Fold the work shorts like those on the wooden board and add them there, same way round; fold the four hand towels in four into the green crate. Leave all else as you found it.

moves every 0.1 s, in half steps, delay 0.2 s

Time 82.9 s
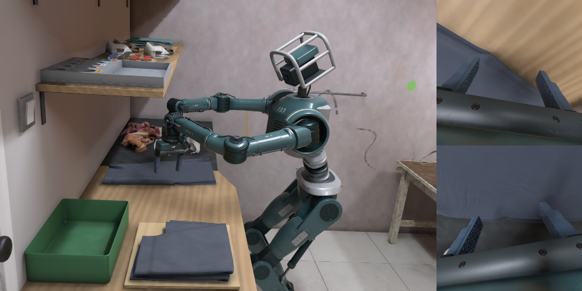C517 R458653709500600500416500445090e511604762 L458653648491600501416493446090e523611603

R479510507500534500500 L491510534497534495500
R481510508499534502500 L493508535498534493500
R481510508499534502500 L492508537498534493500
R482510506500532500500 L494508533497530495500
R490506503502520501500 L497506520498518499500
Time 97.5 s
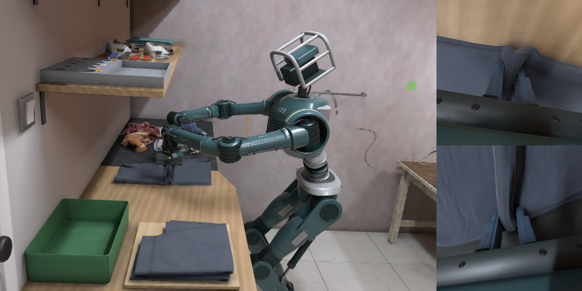C517 R459671717502600493401501486023e514615771 L459671663499600500400499490017e519616618

R502506504501502498493 L504510498500500497493
hold
hold
R503508502
R503508502501500498492 L502510497500500500496
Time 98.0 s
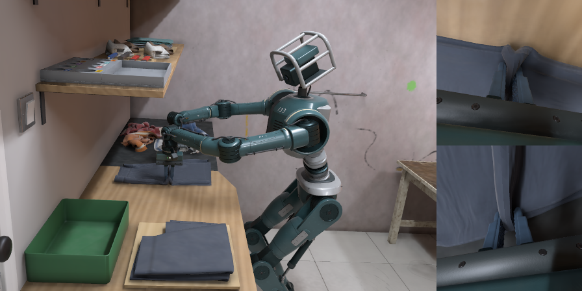C517 R459671717502600494401501486016e514614770 L459671663500600500400500491011e519616618

L502510497500500500496
R505508504
hold
hold
R505508504504500498495
R505508504504500498495
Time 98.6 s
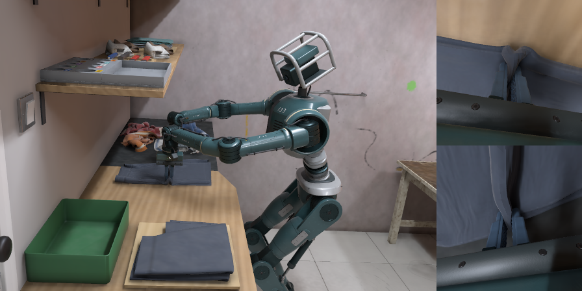C517 R459671717501600494401500486010e514614770 L459671663499600501400499491008e519617618

R505510504502500497500
hold
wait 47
R506510505
hold
hold
